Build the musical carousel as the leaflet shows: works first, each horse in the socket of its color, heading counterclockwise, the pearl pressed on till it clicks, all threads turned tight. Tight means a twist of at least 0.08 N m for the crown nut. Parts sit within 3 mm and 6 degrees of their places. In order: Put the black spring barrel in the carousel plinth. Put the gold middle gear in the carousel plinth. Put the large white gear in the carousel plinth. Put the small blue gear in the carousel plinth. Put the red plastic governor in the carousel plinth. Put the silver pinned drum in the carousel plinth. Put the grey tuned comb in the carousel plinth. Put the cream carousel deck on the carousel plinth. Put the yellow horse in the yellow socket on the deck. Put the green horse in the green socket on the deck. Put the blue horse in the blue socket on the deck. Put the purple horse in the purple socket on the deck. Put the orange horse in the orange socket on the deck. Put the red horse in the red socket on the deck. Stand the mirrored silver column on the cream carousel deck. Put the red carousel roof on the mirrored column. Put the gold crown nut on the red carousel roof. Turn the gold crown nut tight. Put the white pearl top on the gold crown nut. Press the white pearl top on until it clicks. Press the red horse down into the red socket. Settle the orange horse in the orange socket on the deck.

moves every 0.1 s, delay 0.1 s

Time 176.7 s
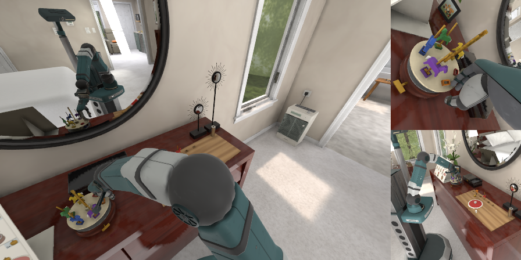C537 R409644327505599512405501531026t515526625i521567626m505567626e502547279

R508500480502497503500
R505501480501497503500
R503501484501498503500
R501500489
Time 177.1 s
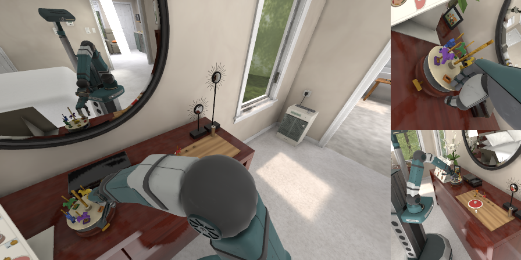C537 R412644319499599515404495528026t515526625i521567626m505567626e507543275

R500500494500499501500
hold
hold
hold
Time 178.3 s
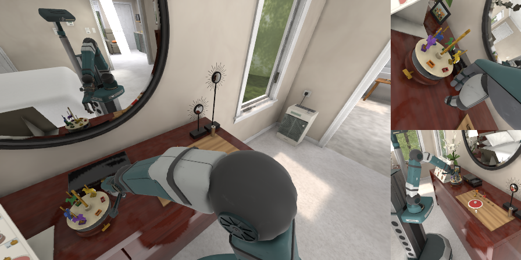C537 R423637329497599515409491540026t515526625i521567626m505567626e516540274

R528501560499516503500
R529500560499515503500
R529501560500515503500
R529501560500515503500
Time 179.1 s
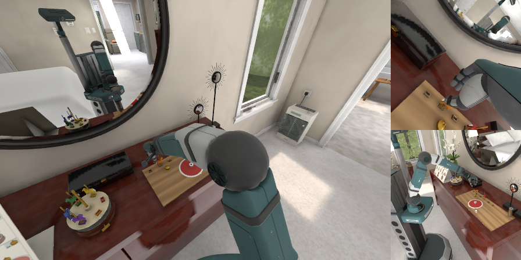C537 R444638375495599513434487574026t515526625i521567626m505567626e516545291

R507500513
R504500505501501500500
hold
hold
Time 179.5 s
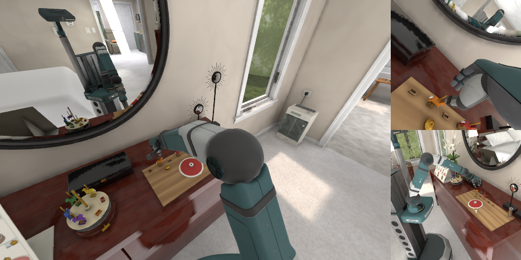C537 R449638384494599514440486579026t515526625i521567626m505567626e516546294

R500507499500500500500
R499514498
R499518498
R500519499
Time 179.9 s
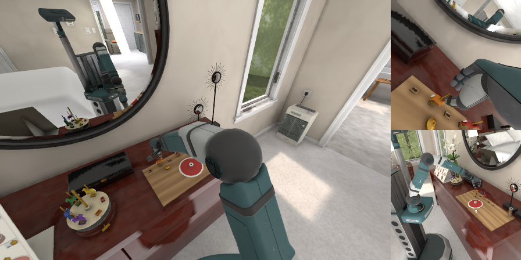C537 R449641384494599514440485579026t515526625i521567626m505567626e516547295

R500518500
R500518500
R500517500
R500514500
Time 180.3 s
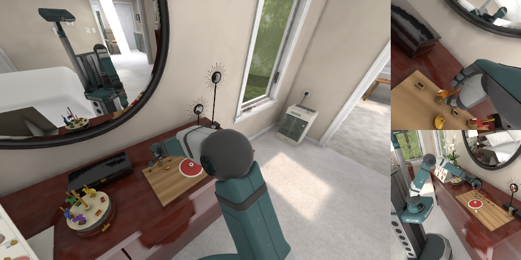C537 R449648384494599514440485579026t515526625i521567626m505567626e514549298

R500508499
hold
hold
hold
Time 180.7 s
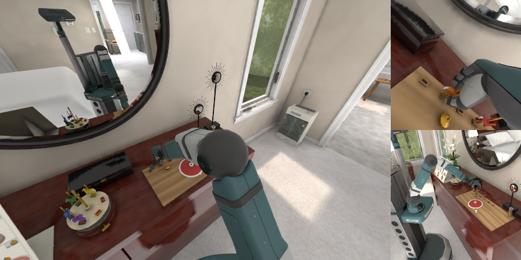C537 R449653383494599514440485578026t515526625i521567626m505567626e512551299

Rt500507500i500493500m500494500
hold
Ri500493500m500494500
Rt500506499i500493499m500494499
Rt500505499i500493499m500494499
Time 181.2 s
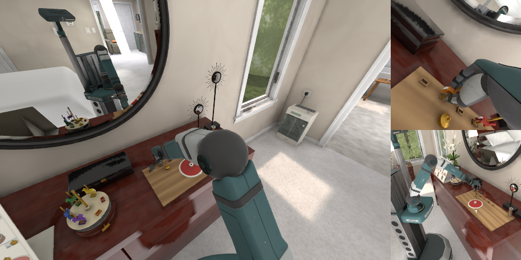C537 R449653383494599514440485578014t515533625i521561626m505561626e513551299

Rt500503500i500494500m500494500
Rt500503499i500498499m500500499
Rt501507498i500497498m500500499
Rt501512496i500495497m500499498
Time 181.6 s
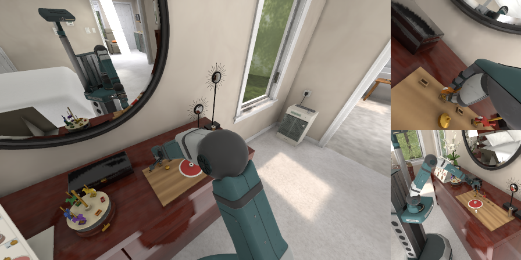C537 R449653383494599514440485578009t515533625i521556626m505557626e513551299

Rm500497499
Ri499493498m500496499
hold
Rm500496498
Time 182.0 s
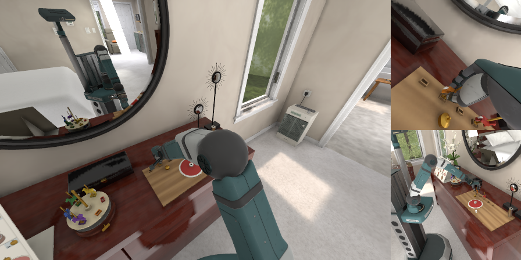C537 R449653383494599514440485578008t515535624i521557625m504558625e513551299

hold
hold
R500491500
R498482497500499500500
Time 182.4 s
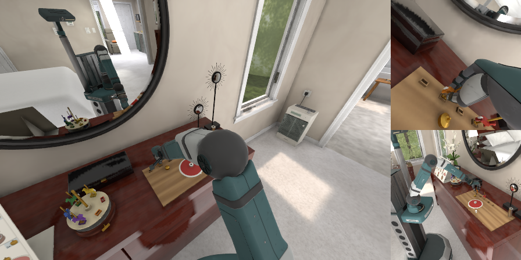C537 R449653383494599514440485578008t515535624i521557625m504558625e513551299

R489478482500496500500
R478480465500493500500
R471482454500490500500
R468484447500489500500
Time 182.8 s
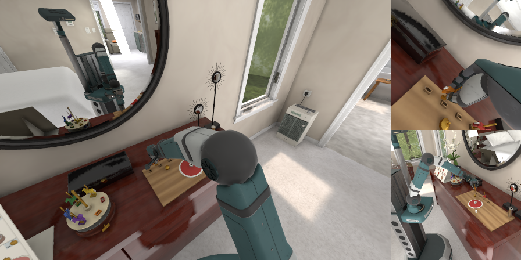C537 R444645376493599514435485575008t515535624i521557625m504558625e514547293

R466485445499488500500
R464485444499488500500
R464486444499488500500
R464486443500487500500
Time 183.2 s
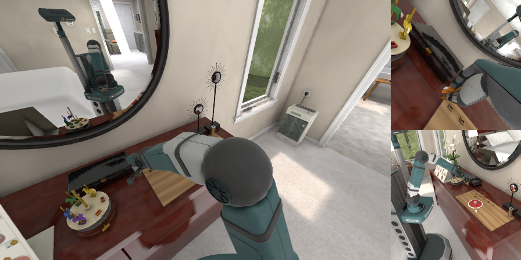C537 R430638353491599512423485563008t515535624i521557625m504558625e514542282

R463485443500487500500
R463486443499487500500
R465489445499488500500
R469493449499489500500
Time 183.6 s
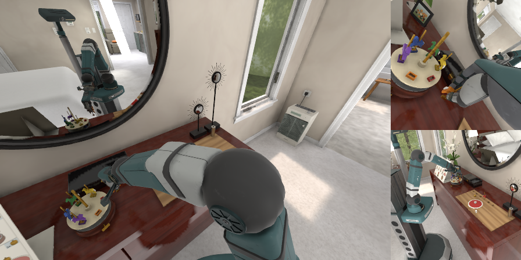C537 R414632330489599511413485547008t515535624i521557625m504558625e513540275

R478502463500492501500
R487509479500496501500
R493508490499498500500
R497502495
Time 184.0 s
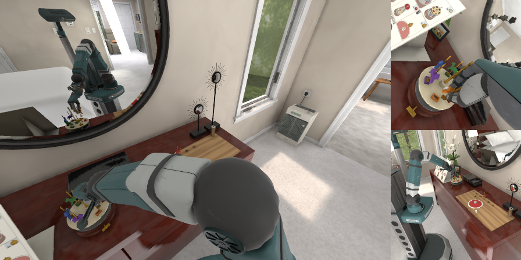C537 R405632314488599509408485536008t515535624i521557625m504558625e510541272

hold
hold
R500502498499499498500
R500504496499498497500
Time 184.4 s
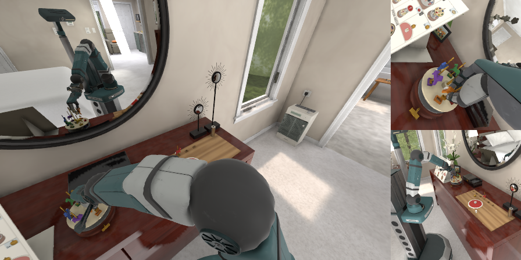C537 R404632313488599509408486535008t515535624i521557625m504558625e509541271

R500506496499499497500
R500507498
R500507500
R500506500
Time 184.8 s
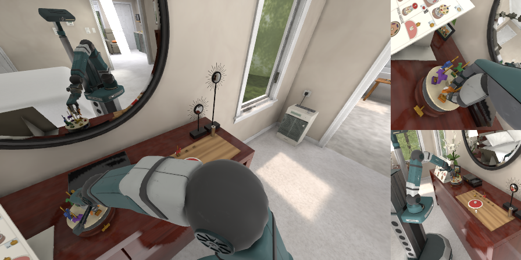C537 R404635312492599507407490534008t515535624i521557625m504558625e508542272

R500504500
hold
hold
R501498500
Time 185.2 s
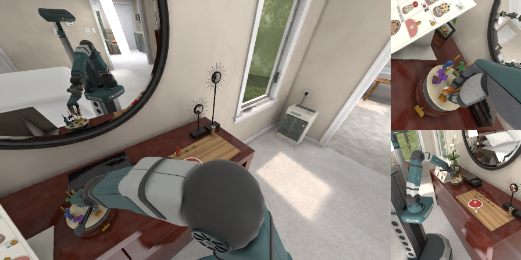C537 R404636312491599507407489534008t515535624i521557625m504558625e507542272

R501494500
R500491500
R500490500
hold
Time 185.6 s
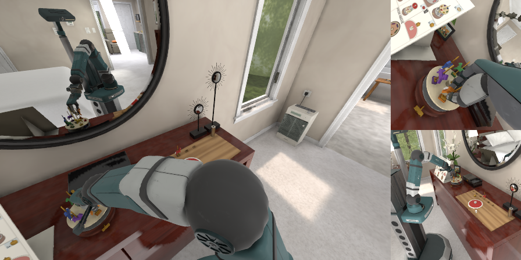C537 R404634312492599507407490534008t515535624i521557625m504558625e508542272

R500498500
hold
hold
Ri500493497m500497499
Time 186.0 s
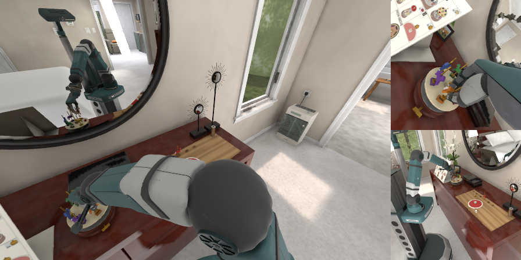C537 R404632312492599507407490534008t515535624i521557625m504558625e509542271

hold
hold
R500503500
R499505501
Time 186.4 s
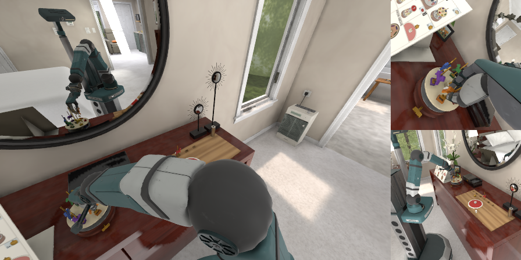C537 R404632312492599507407490534008t515535624i521557625m504558625e509542271

R499506501
R500506500
R501506500
R500505500
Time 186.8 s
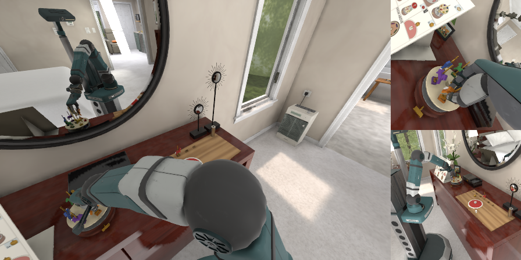C537 R404635312492599507407490534008t515535624i521557625m504558625e507542272

R500503500
hold
hold
hold
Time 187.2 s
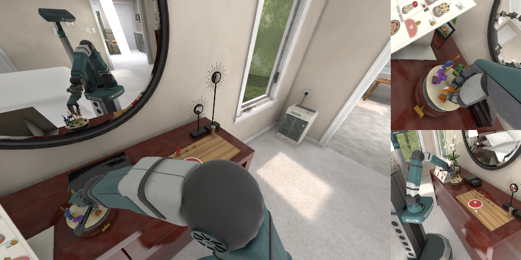C537 R404636312491599507407489534008t515535624i521557625m504558625e507543272

hold
hold
R500498500
R500493500
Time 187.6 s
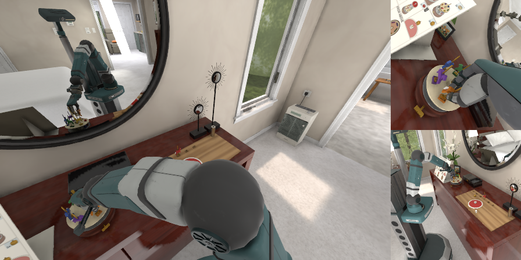C537 R404636312491599507407489534008t515535624i521557625m504558625e507543272

R500490500
R501491500
R501494500
R500498500
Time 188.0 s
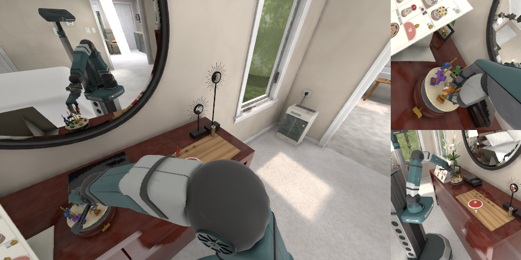C537 R404633312492599507407490534008t515535624i521557625m504558625e508542272

hold
hold
hold
hold
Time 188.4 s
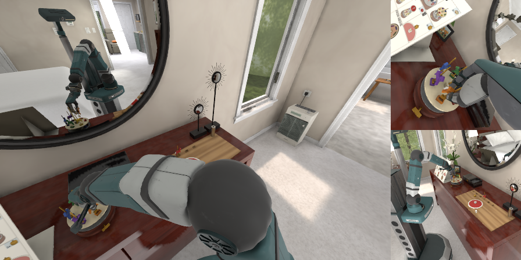C537 R404632312492599507407490534008t515535624i521557625m504558625e509542271

hold
hold
hold
hold
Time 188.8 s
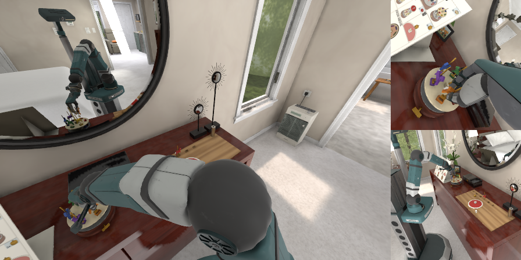C537 R404632312492599507407490534008t515535624i521557625m504558625e509542271

hold
R500501502499501500500
R499503504497503499500
R499506503
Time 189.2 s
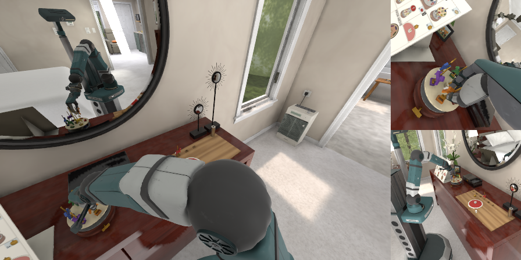C537 R404632312492599507407490535008t515535624i521557625m504558625e508542272

R500508501499501500500
R501507501
R500506501
R500504500
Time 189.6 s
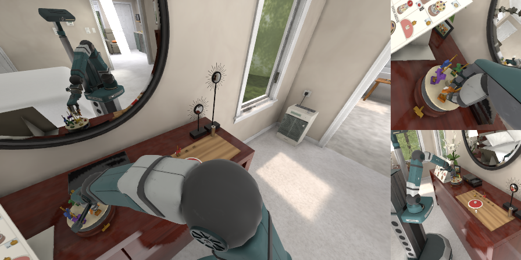C537 R404635313493600505408491538008t515535624i521557625m504558625e507543273

hold
hold
hold
Rt501508498i500495499m500498499
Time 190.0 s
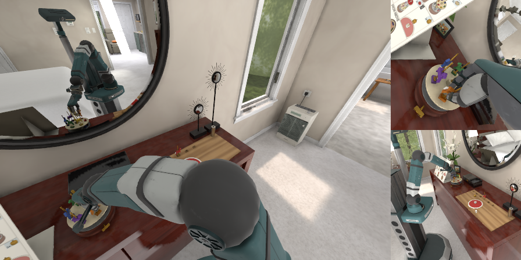C537 R404637313493600505408491538008t515535624i521557625m504558625e506543273

Rt500503500i500498500m500499500
Rt500499500i500501500m500501500
Rt500497500i500503500m500503500
Rt500496499i500505499m500505499
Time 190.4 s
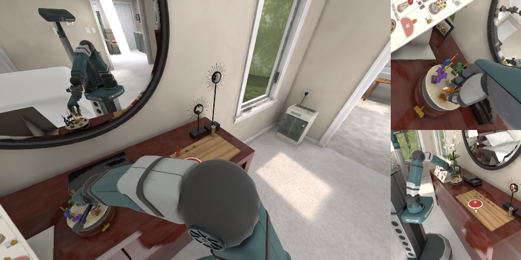C537 R404636313493600505408491538010t514533625i521558626m504559626e506543273

Rm500504500
Ri500504500m500503500
hold
Rm500501500
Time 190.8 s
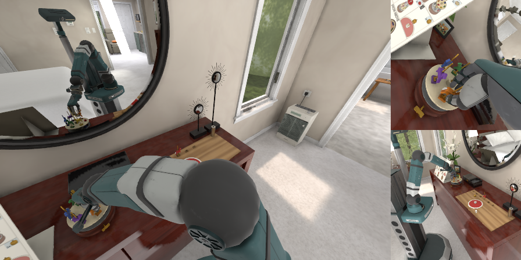C537 R404636313493600505408491538018t514530624i521563625m504563625e506543273

hold
Rt501499501i500501500
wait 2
R500493500
R500485500
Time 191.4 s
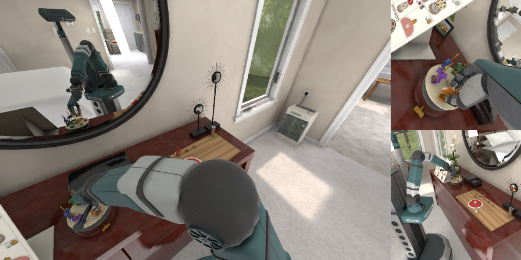C537 R404636313493600505408491538021t515529625i521564625m504564625e506543273

R501479500
R501478501
R501481504501500502500
R502488508503500505500
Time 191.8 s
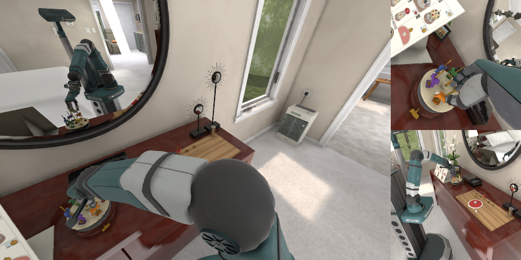C537 R404628313492600505408491538021t515529625i521564625m504564625e509541271

R504498517508501511500
R507510525512501517500
R509519531515502519500
R510525533517502520500
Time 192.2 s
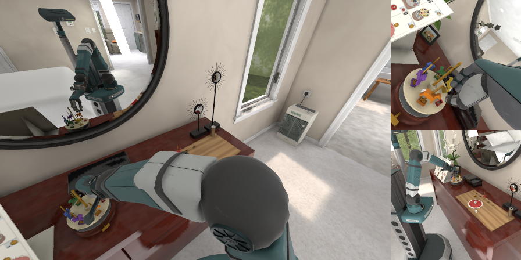C537 R405627320477596516411473537021t515529625i521564625m504564625e513540272

R509533529516502517500
R507538522513502513500
R504533513508502508500
R502522506
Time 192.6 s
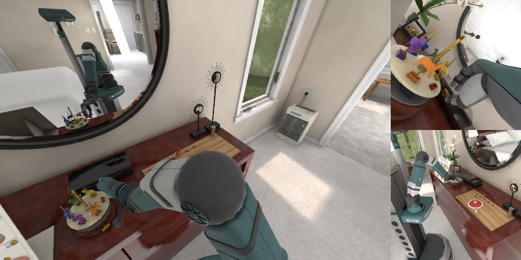C537 R408642334455580539423443529021t515529625i521564625m504564625e505545279

R501511502
hold
R500500500500500500500
hold
Rt500497500i500503500m500503500
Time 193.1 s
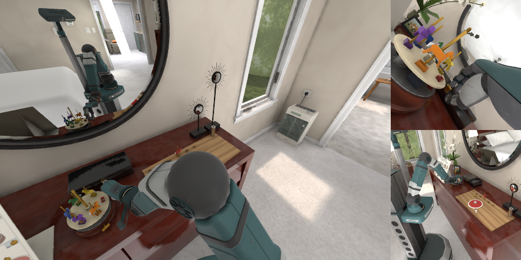C537 R408646335454579540424441529021t515529625i521564625m504564625e500549282

R500499501498500496500
R500498501497500493500
R500498500497500492500
R500498500497500492500
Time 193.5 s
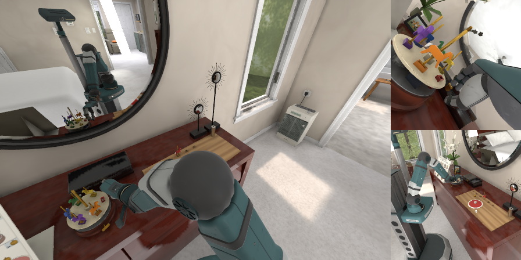C537 R408646335459583537420447530026t515526625i521567625m504567625e501548282

R500498500498500495500
hold
hold
hold
hold
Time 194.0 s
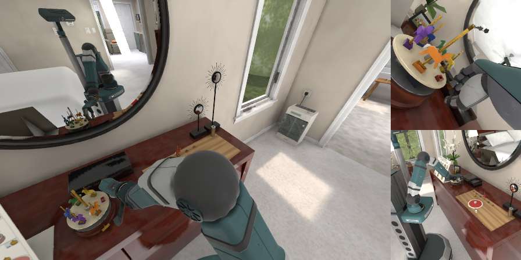C537 R408645335464586535417453531026t515526625i521567625m504567625e503547281

hold
R498501497500499500500
R496503494
R494503492500498500500
R494503490500498500500
R498503491
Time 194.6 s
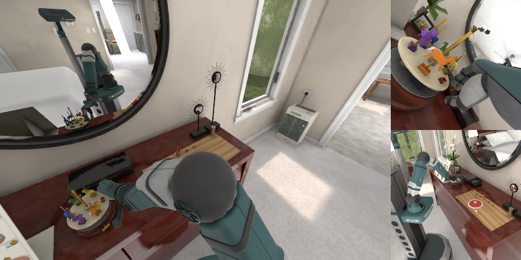C537 R407646333464586535417453530026t515526625i521567625m504567625e502547280

R503502492500499500500
R507500492
R510499491
R511500488500499500500
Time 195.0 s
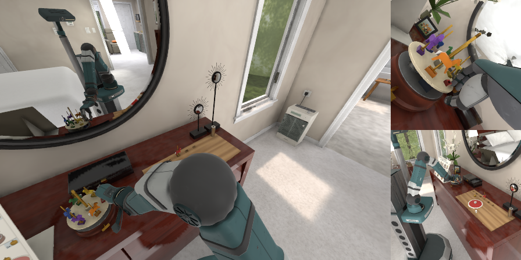C537 R407647329463586534416453528026t515526625i521567625m504567625e502547279

R511500485
R509500484500498500500
R506500484500498500500
R504500487500498500500
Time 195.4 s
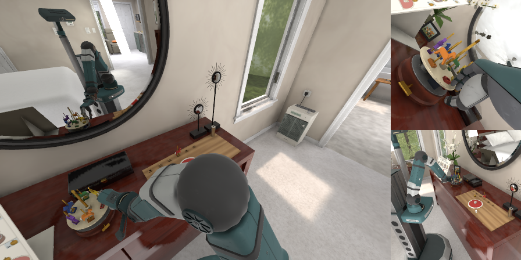C537 R412647323462586533416453526027t515526625i521568625m504567625e505544277

R502500491
R500500495
hold
hold
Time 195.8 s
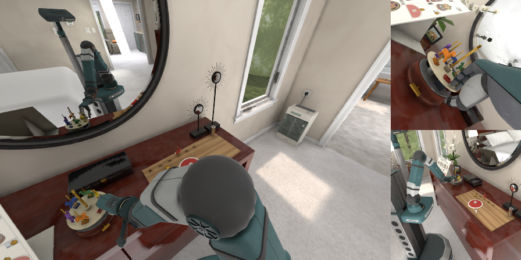C537 R413647319461586532415453525027t515526625i521568625m504567625e506544275

R500500500500500500500
R501499500
R507497501500501500500
R513494503
R515487507500503499500
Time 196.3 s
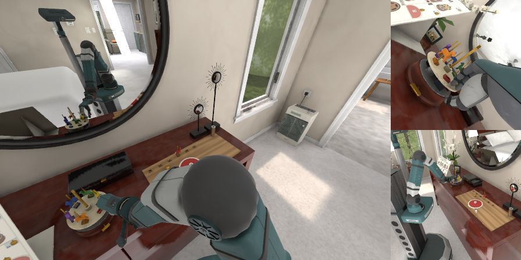C537 R414647319461586532416453525027t515526625i521568625m504567625e507543275

R517483514499504498500
R523486529499507497500
R529492544499510496500
R532496551499512496500
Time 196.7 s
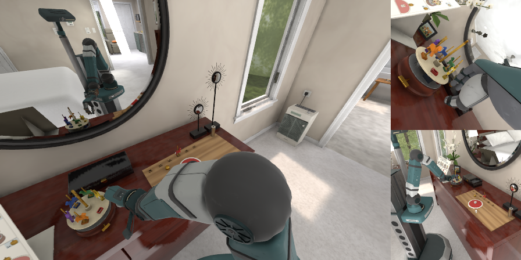C537 R420641323464587534416454529027t515526625i521568625m504567625e515540273

R534498553499512496500
R535498554499512496500
R535499555498512496500
R536499555498512496500
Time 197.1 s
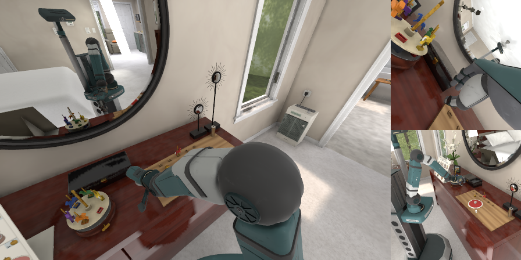C537 R436639348477590537421460547027t515526625i521568625m504567625e519539277

R536499555498512496500
R536499555498511496500
R536499555498511496500
R536499555497511496500
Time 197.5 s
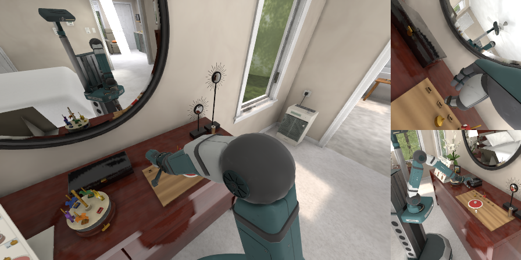C537 R451639370489592537428467561027t515526625i521568625m504567625e521541284

R536498554497510497500
R534499551498509497500
R531499546498508497500
R523499534499506498500
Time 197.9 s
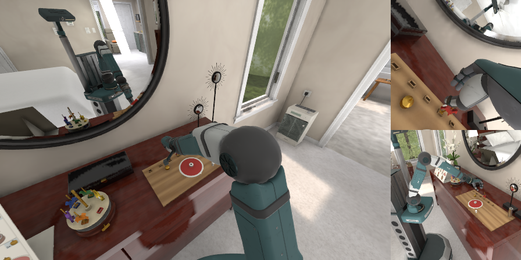C537 R466639393499594533437473573027t515526625i521568625m504567625e522544294

R515499522500504499500
R508500511
R504500504
hold
